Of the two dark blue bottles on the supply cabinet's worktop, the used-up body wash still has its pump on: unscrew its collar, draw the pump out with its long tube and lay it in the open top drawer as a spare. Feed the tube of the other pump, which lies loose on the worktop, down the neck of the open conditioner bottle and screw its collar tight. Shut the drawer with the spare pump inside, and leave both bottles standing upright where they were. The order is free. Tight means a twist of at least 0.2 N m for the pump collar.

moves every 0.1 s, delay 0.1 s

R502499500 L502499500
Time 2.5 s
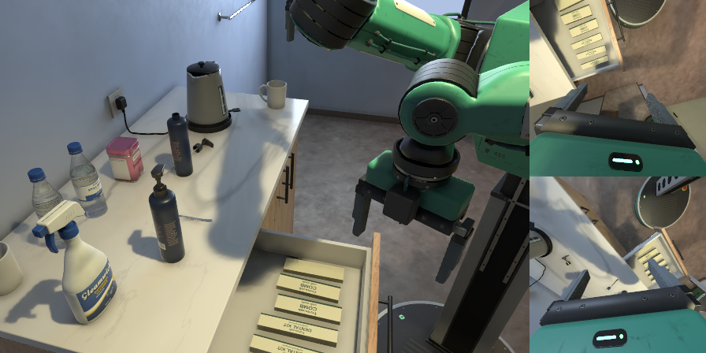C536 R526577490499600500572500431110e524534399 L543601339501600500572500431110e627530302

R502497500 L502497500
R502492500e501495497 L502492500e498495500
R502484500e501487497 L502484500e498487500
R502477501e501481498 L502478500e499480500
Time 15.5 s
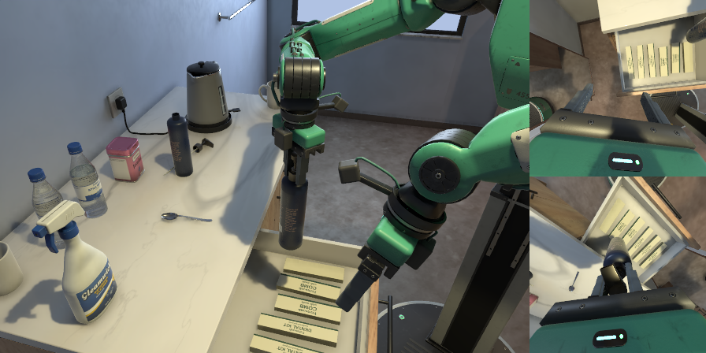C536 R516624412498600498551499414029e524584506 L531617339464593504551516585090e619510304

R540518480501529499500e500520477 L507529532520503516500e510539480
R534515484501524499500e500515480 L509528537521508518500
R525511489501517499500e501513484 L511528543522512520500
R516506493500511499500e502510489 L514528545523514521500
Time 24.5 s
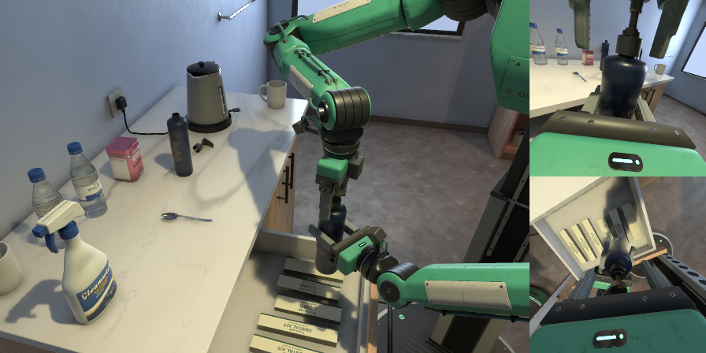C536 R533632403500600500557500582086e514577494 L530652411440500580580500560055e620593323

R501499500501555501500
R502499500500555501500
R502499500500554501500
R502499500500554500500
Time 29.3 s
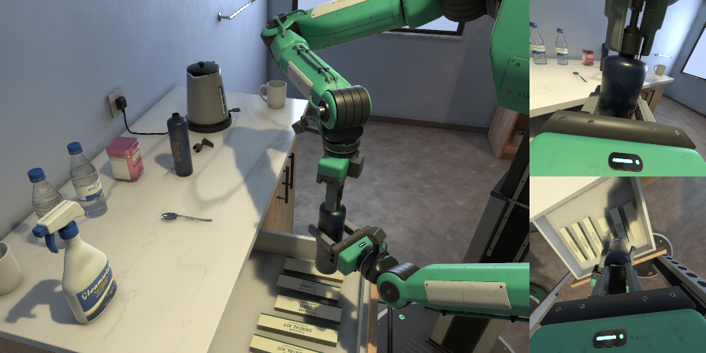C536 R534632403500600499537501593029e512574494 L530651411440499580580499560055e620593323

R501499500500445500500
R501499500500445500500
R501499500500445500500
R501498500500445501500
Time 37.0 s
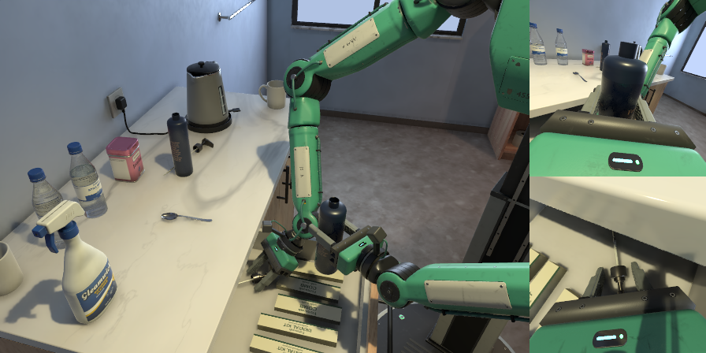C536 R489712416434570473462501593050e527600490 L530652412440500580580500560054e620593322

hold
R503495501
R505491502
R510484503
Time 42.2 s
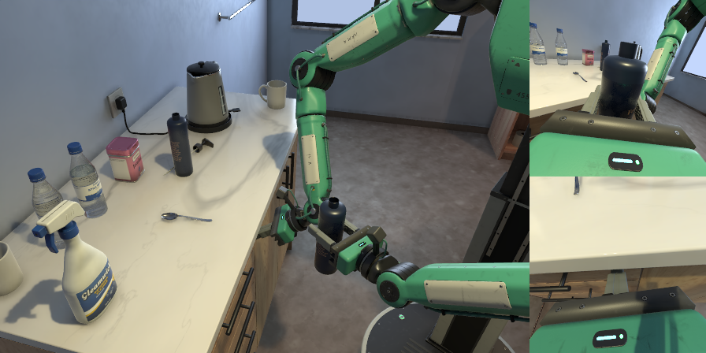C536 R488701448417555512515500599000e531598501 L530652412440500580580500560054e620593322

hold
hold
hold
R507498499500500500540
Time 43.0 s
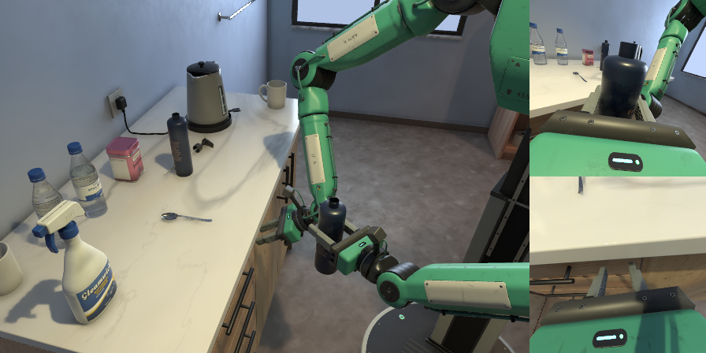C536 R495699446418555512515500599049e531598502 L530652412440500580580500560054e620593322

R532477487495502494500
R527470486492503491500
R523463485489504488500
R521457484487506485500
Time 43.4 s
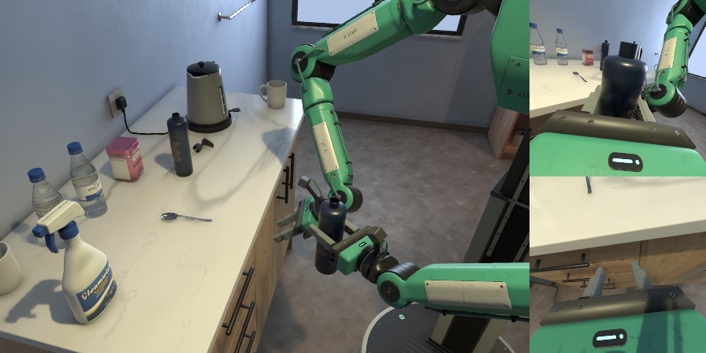C536 R507688441424564509518507598050e531595505 L530652411440500580580500560054e620593322

R519453482486507483500
R518451481487508482500
R518451480488510482500
R518451479488512483500
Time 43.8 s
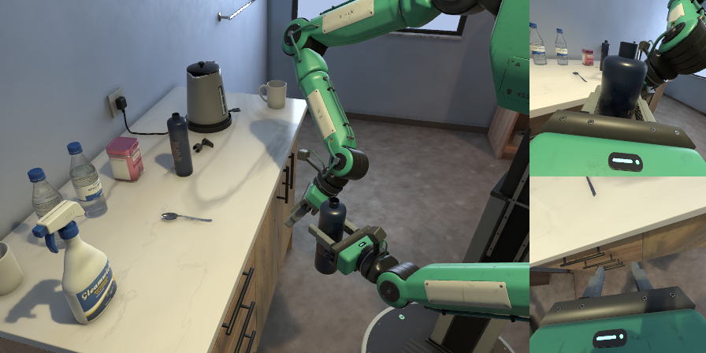C536 R515669434443582502532519593050e526581512 L530652412440500580580500560054e620593322

R518452477489514483500
R518452476491516484500e489482496
R518453475492517485500
R518453474494518485500
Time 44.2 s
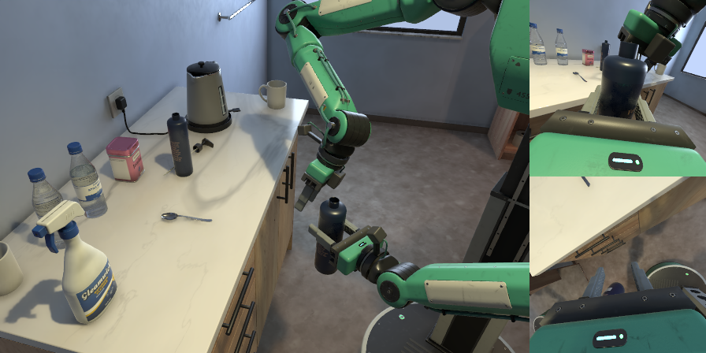C536 R522649425465594499555522581050e521571513 L530651411440500580580500560054e620593322

R519454473495519485500
R519454472496520486500
R518455473498520486500
R517458476499518487500
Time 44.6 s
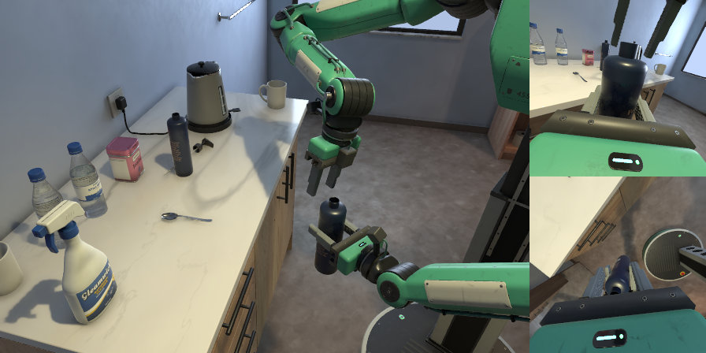C536 R529630414485599499578513561050e518572507 L530652412440500580580500560054e620593323

R515464479500516489500
R511474485500512493500
R508483491500507495500
R505492497
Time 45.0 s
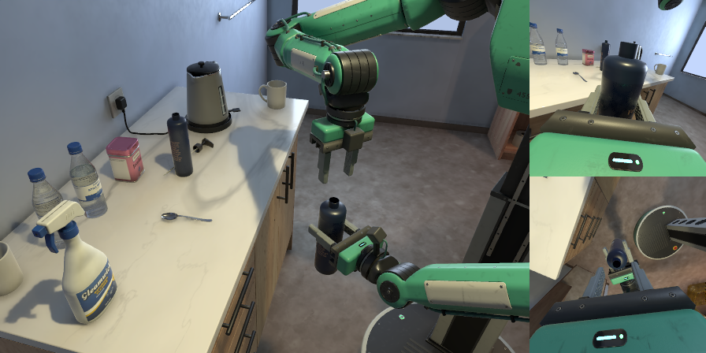C536 R534616406498600500590501544050e514577497 L530652411440500580580500560054e620593323

R503497499500501499500
hold
hold
R501503500
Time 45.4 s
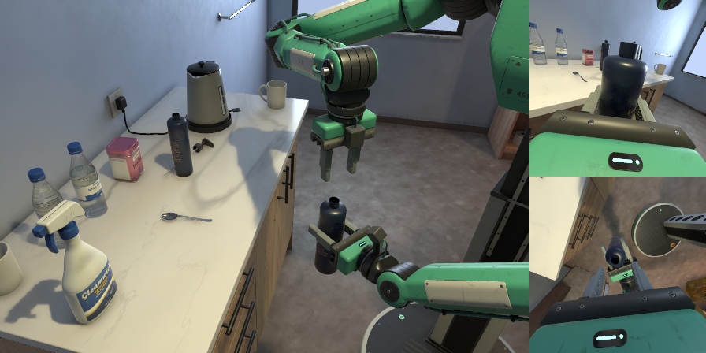C536 R535615406500600500591500542050e514577495 L530652412440500580580500560054e620593323

R501508499
R501515497
R500520496
R500523496
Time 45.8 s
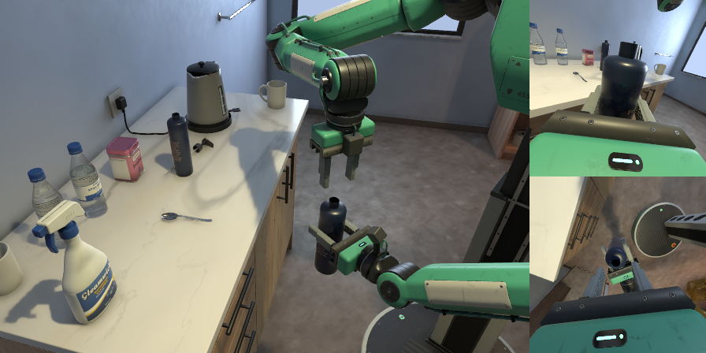C536 R534620405500600500591500542050e515579495 L530652411440500580580500560054e620593323

R501524497
R502522498
R502518499
R501512500
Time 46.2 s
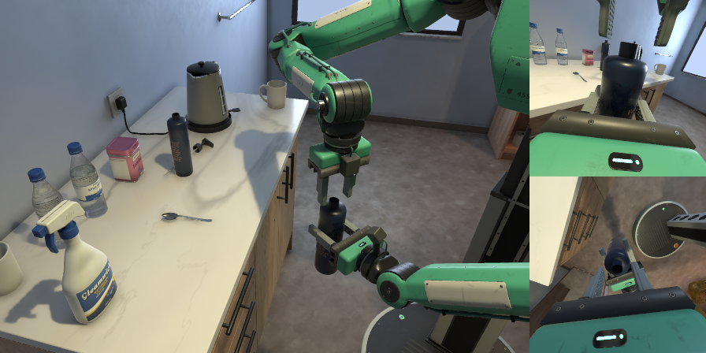C536 R534630403501600500591499542050e517582495 L530652411440500580580500560054e620593323

R501507500
hold
R502500500
R502499500500500501467
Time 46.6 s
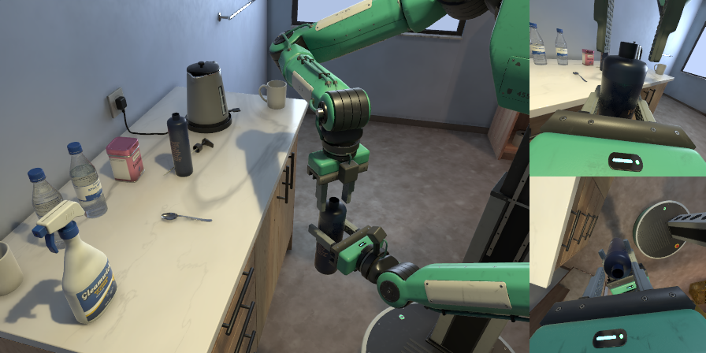C536 R534633403500600500591500542050e517583495 L530652412440500580580500560054e620593323

hold
hold
hold
hold
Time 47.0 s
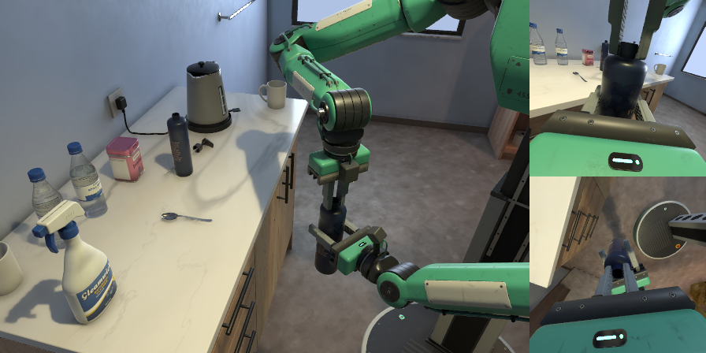C536 R534633403500600500591500542020e517583495 L530652412440500580580500560054e620593323

hold
L501499500500500500540
L501499500500500500540
L502499500500500500535
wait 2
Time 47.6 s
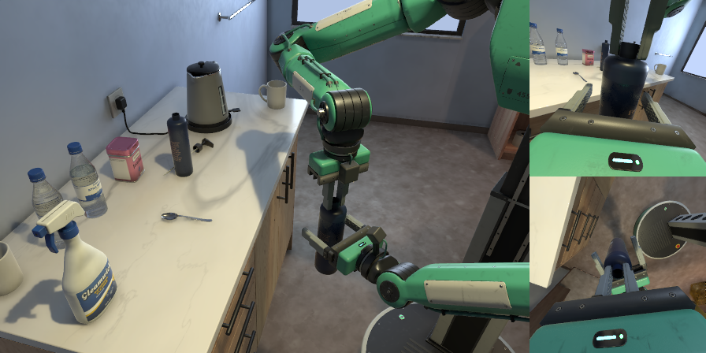C536 R534633403500600500591500542021e517584495 L530652412440500580580500560095e620593323

hold
L503499498
R502499500500500500506 L505498495
L510498489
L515499481
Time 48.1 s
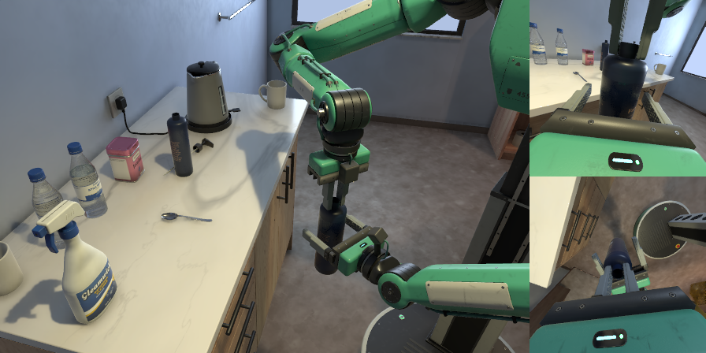C536 R534633403500600500591500542021e517584495 L531651411440500580580500560095e621593322

R499498500500499500500 L522500473
R494497500500497500500 L526499467
R484495501500493500500 L527499466
R473493501500489501500 L524499470
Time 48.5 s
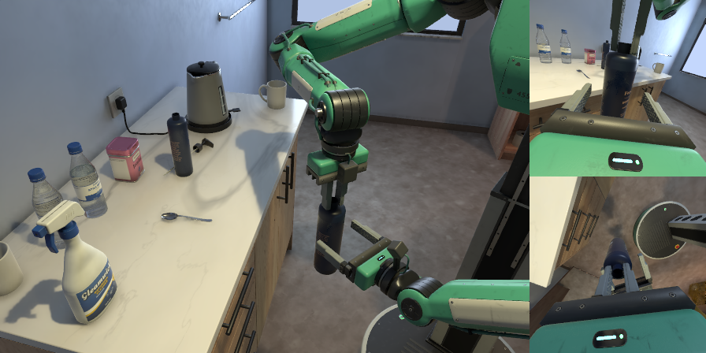C536 R533633403500600500590500544021e517583495 L538651400440500580580500560095e627591312

R463491502500484501500 L518500478
R455490502500481501500 L512499486
R450489502500479501500 L507499492
R449489501500478501500
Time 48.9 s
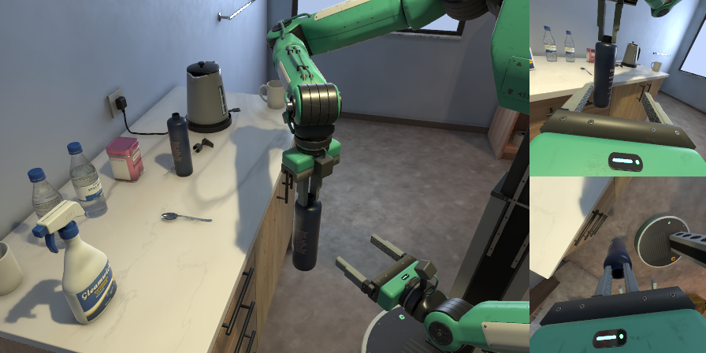C536 R518630404499600500578500562021e515577497 L546652390440500580580500560095e633588304

R449489501500478502500
R450490502500478501500
R450492504500478501500
R450494504500478501500
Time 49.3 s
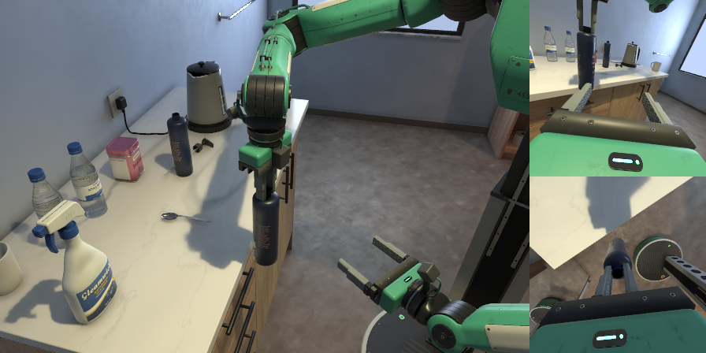C536 R496626404498600501555500584021e512572497 L546652389440500580580500560095e634588304

R449495505500478501500
R450496506500478500500
R450497506500479500500
R450499507500479500500
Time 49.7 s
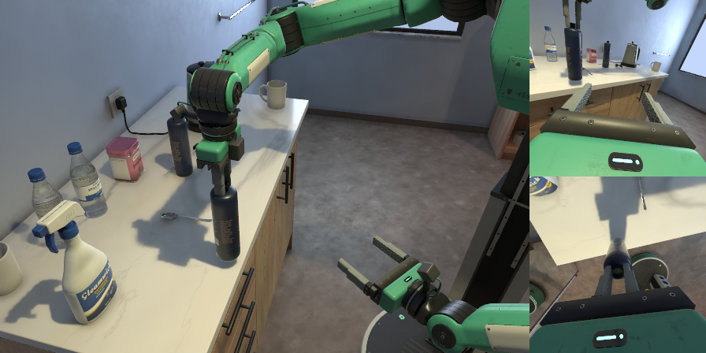C536 R473624406498600501526500597021e510570494 L546652389440500580580500560095e634588304

R451500507500479500500
R453500507500480499500
R460502506500482500500
R470506505499486500500
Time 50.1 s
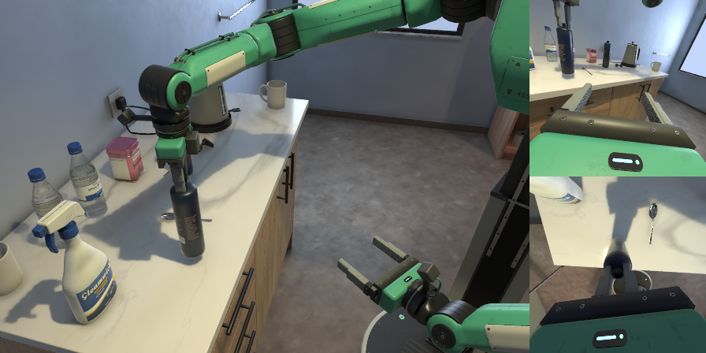C536 R452625409500600500496500600021e507570486 L546652389440500580580500560095e634588304

R481509503500491500500
R491511502500495501500
R498510501500498501500
R501507500
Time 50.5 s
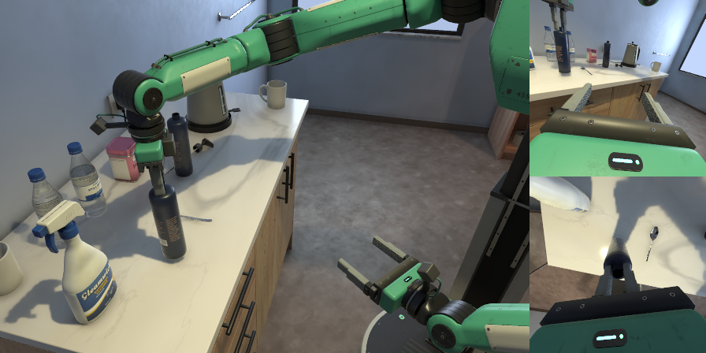C536 R442628410500600500482500598021e506571480 L546652389440500580580500560095e634588304

R502504500500500500531
hold
R502499500
hold
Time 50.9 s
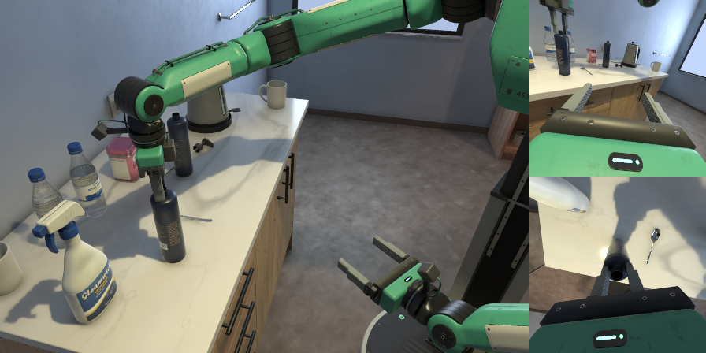C536 R442631410500600500481500598043e506572480 L546652389440500580580500560095e634588304

hold
hold
hold
hold
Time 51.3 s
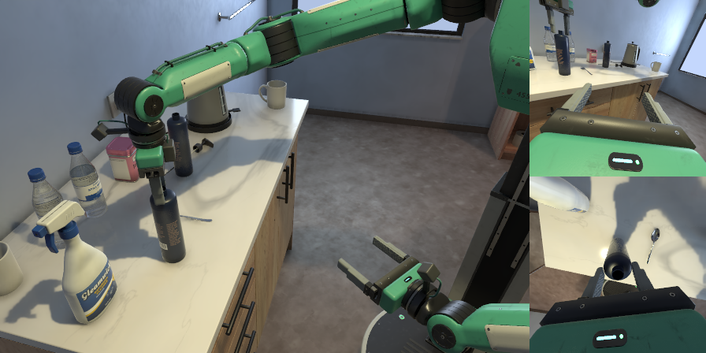C536 R442631410500600500481500598052e506572480 L546652389440500580580500560095e634588304

hold
hold
hold
R502498500
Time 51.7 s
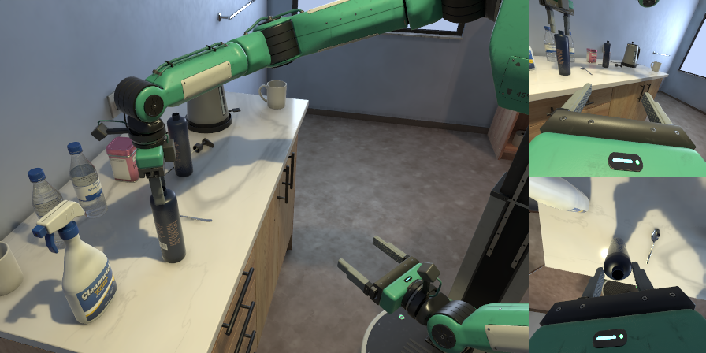C536 R442631410500600500481500598052e506572480 L546652389440500580580500560095e634588304

hold
hold
R502491500
R502483501500500500504
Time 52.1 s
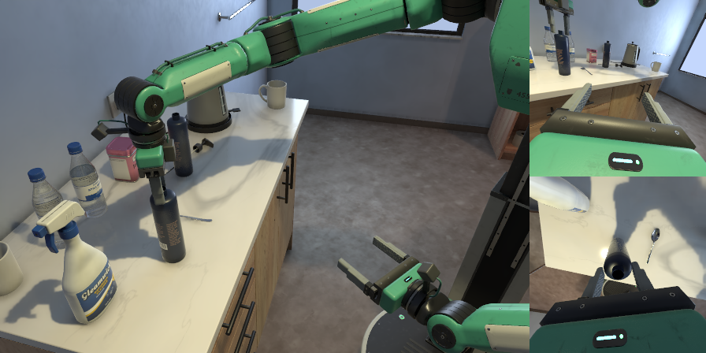C536 R442631410500600500481500598052e506572480 L546652389440500580580500560095e634588304

R500475505500503500500
R499473512500506500500
R495478525500513501500
R491487538500519501500
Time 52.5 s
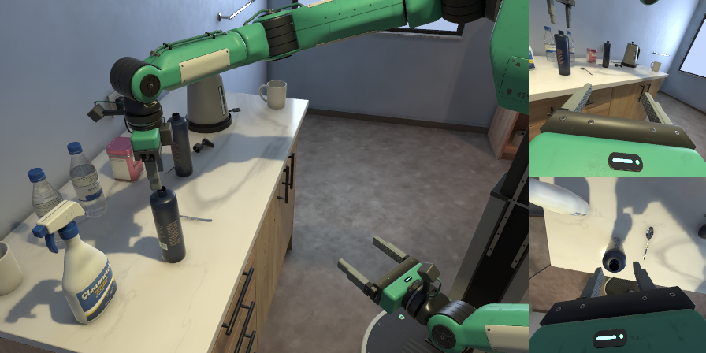C536 R441621414500600500487500599056e506568482 L546652389440500580580500560095e634588304

R488494548500524500500
R488497552501526500500
R488498553501528501500
R489497552500528501500
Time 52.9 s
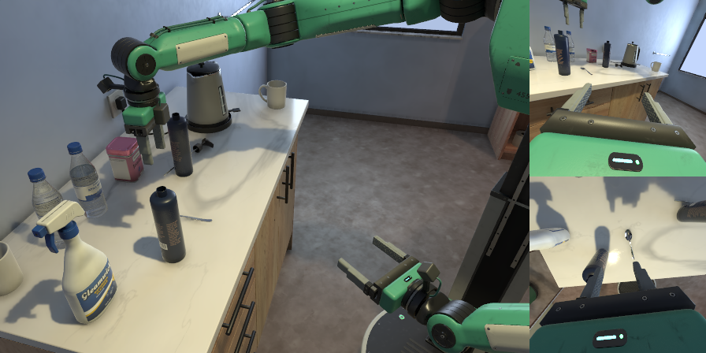C536 R435620433499600501522500597056e508564493 L546652390440500580580500560095e634588304

R491496552500529501500e507485523
R494495553500531501500e506484522
R496494554500533501500e508486522
R499493553500533500500
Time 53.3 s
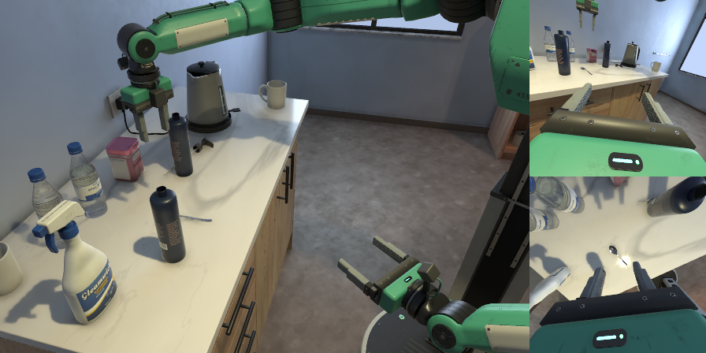C536 R431619456499600501562500578056e512558504 L546652389440500580580500560095e634588304

R501492553500535500500
R503491553500536500500
R504491554500537500500
R504490553500537500500 L502499500
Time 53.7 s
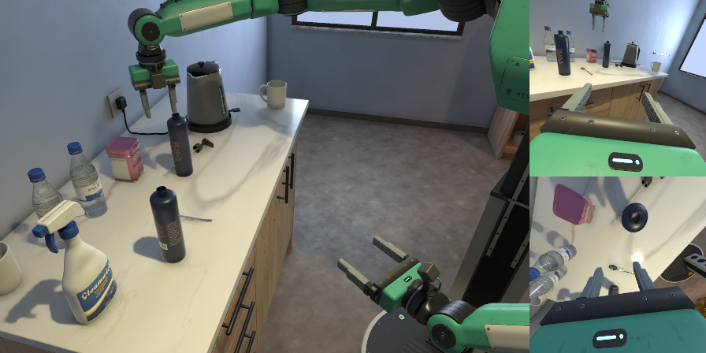C536 R431617478500600500593500537056e517550514 L546651389440500580580500560095e634588304

R505491547500534500500
R504492540500529501500
R504494528500520500500
R503496517500512500500
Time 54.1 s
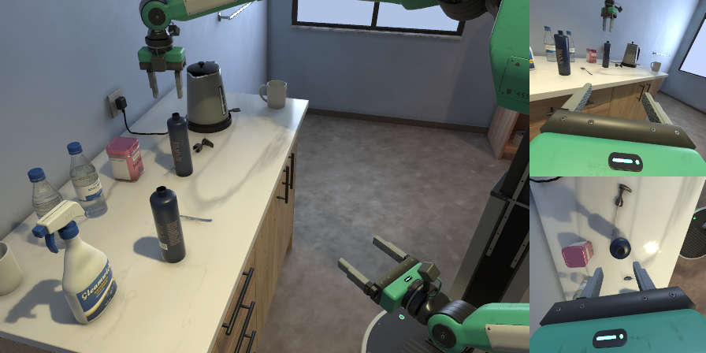C536 R432614497500600500600500492056e521541521 L546651389440500580580500560095e634588304

R503498508500506500500
R502498503
hold
hold
R503502500500500500484
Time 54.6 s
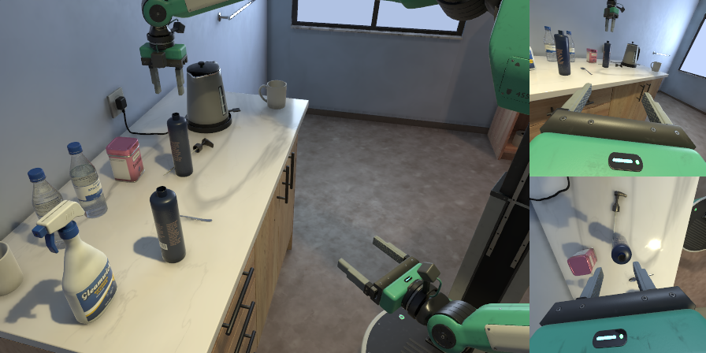C536 R432614500500600500599500484056e522539522 L546652389440500580580500560095e634588304

R504507499
R505515498
R506520496
R506524496
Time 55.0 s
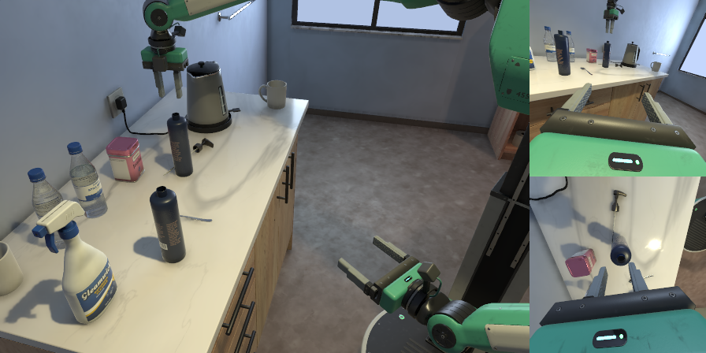C536 R433617500500600500599500484040e522540522 L546651389440500580580500560095e634588304

R506525497
R504523499
R503519500
R503513500
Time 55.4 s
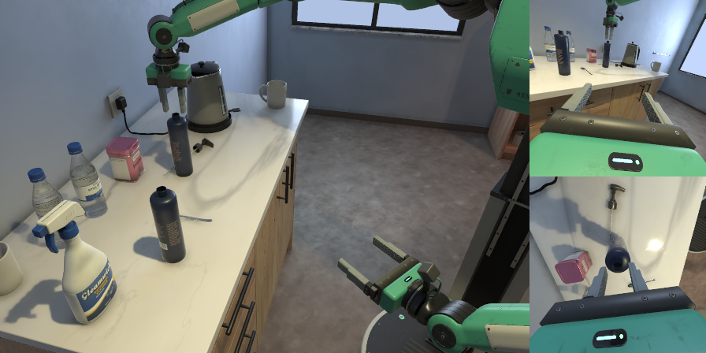C536 R434628498500600500599500484040e521543521 L546652389440500580580500560095e634588304

R503507500
R502502500
R502500500
hold
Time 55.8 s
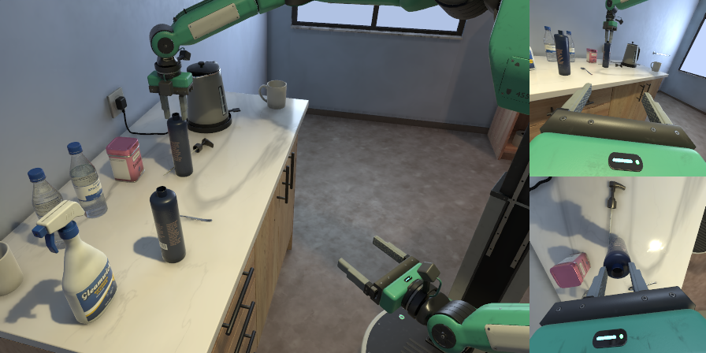C536 R434633498500600500599500484040e520545520 L546651389440500580580500560095e634588304

R502498500500500500478
R502498500
hold
hold
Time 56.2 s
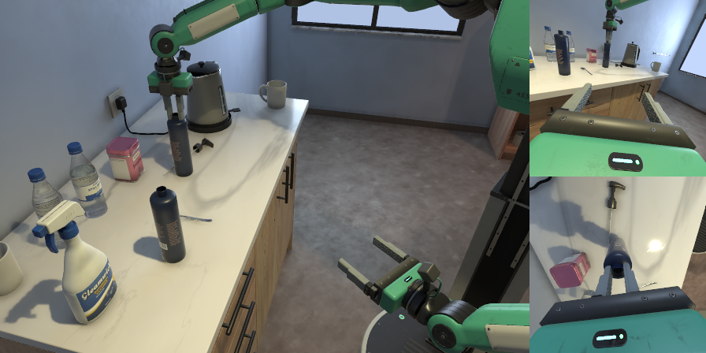C536 R434633498501600500599499484021e520546520 L546652389440500580580500560095e634588304

hold
R502498500500500501495
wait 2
R502494500 L501499498500497501495
R502490499 L499499496500493502500
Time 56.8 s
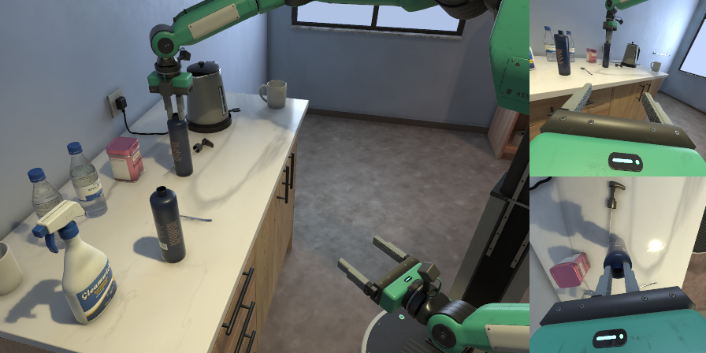C536 R434633498500600500599500484022e520545520 L546652389440500580580500560095e634588304

R505485496 L498500491501486502500
R510482491501499500500 L497500487502479503500
R516482482 L497501483502473504500e553552514
R522486473501498500500 L496502480502469505500
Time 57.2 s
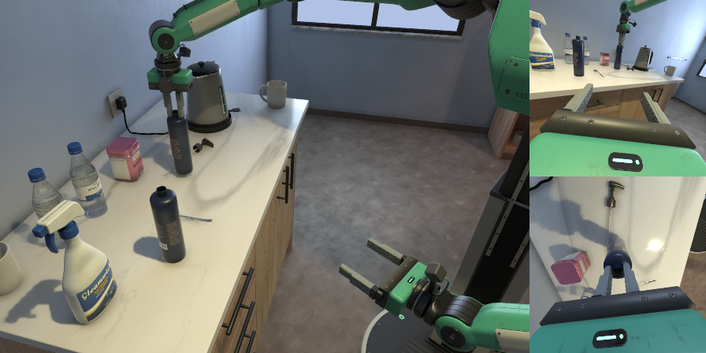C536 R435629497500600501599500484022e521542522 L544652386426497568568501574090e644597303

R526490466502498500500 L496503478502467504500
R529494462502498500500 L497503478502467504500
R530495460502498500500 L497503479502469503500
R531496460502497499500 L498504481502472502500
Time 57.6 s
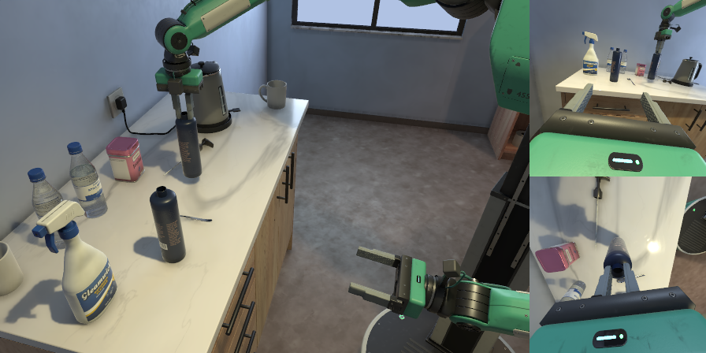C536 R445625483500600504599501487022e523536523 L542653378405491529529502596090e668620318

R531495459502497499500 L498505484501476500500
R532495458502498499500 L499506487501481498500
R532495458502498500500 L499506491501486496500
R532495459502498499500 L499507494501491495500
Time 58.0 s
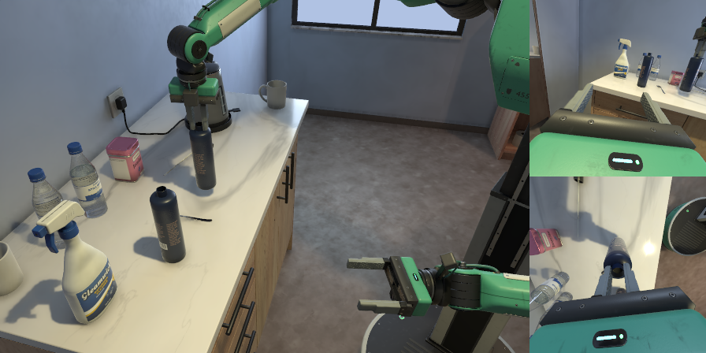C536 R457624467500600507600501490022e522537523 L541655371401491495495501600090e676631338

R531495459502498499500 L499507498501495495500
R531496459501498499500 L500506500501499495500
R531498459501497500500 L501503501501500497500
R531499459501497500500
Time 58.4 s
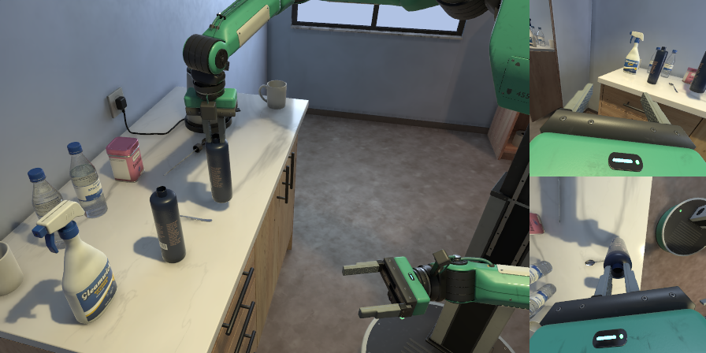C536 R470623449500599511600500493022e520545520 L540658370401499487487500599090e678634345

R530501458500497499500e490528480
R530503458499496499500e490527478
R529505458499496499500e491528477
R529507458498495499500
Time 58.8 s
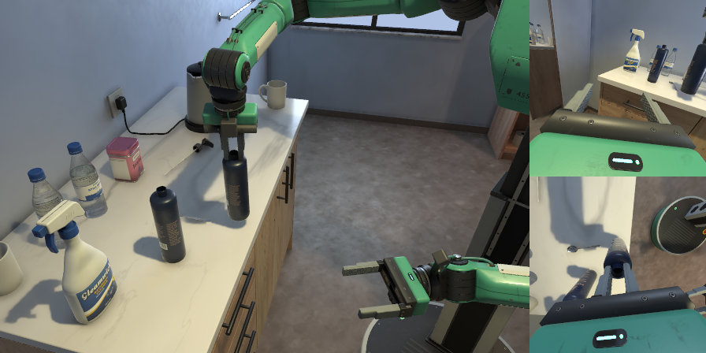C536 R482624432500599511600500498022e516556512 L540659370401500487487500599090e678634345

R528508458498495499500
R528509458498495499500
R528509458497495499500
R528509457497495499500
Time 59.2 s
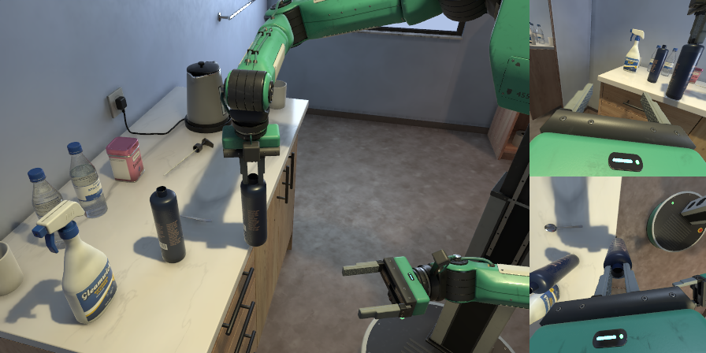C536 R493628414500600509600499505022e513569501 L540659370401499487487500599090e678634345

R528509457498495500500
R528509457498495500500
R528509457497495499500
R527509458497495499500
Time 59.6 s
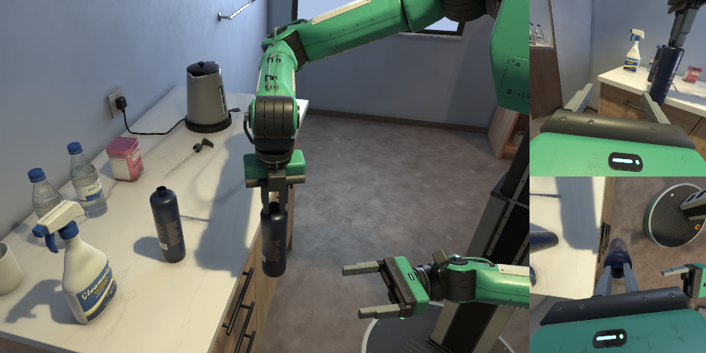C536 R504632396500600506599500513022e512581487 L540659370401499487487500599090e678634345

R528509458498495500500
R527508459498495500500
R525507462497496500500
R521506468498496500500
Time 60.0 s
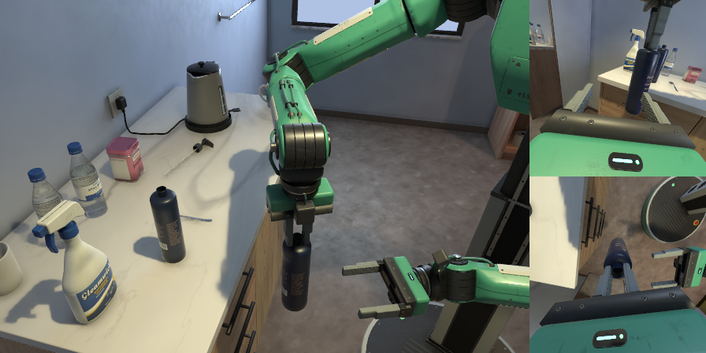C536 R515637378500600502598500520022e513590471 L540659370401499487487500599090e678634345

R516503478
R510501487499498500500
R505500495
hold
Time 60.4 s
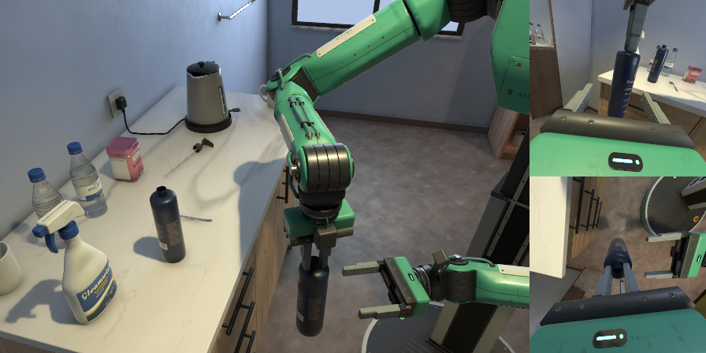C536 R521639368500600500597500524022e515594461 L540659370401499487487500599090e678634345

R502497500
hold
hold
hold
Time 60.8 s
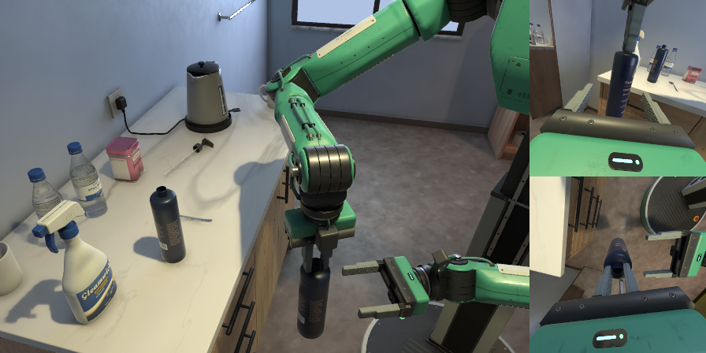C536 R521639367500600500597500525022e515594461 L540659370401499487487500599090e678634346

L497499500
L491500501
L481501501
L473501502
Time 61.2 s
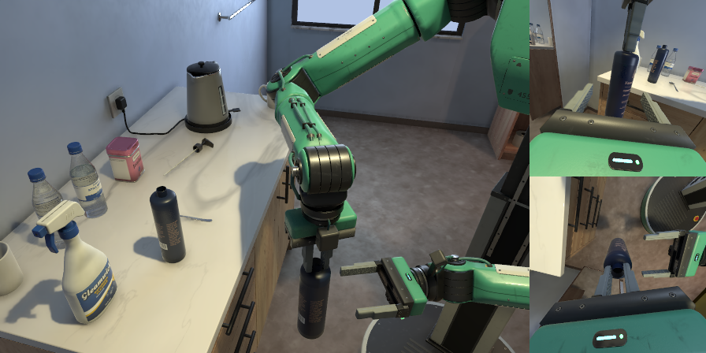C536 R521639367500600500597500525022e515594461 L538659370401499487487500599090e676634346

L470501501
L470501500
L472500498
L475498498
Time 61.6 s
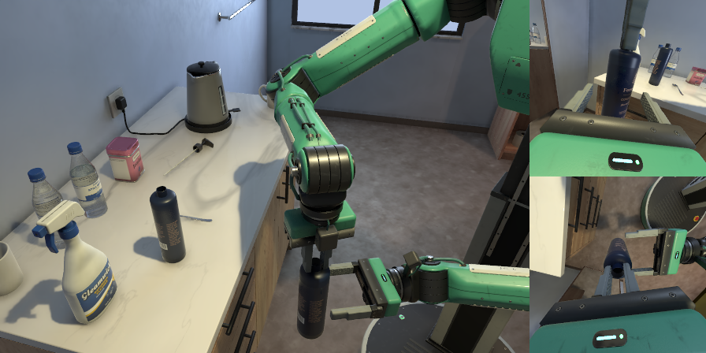C536 R521640367500600500597500525022e515594461 L525660370401499487487500599090e663632348

L479498497
L483499497
L489499498
L494499499
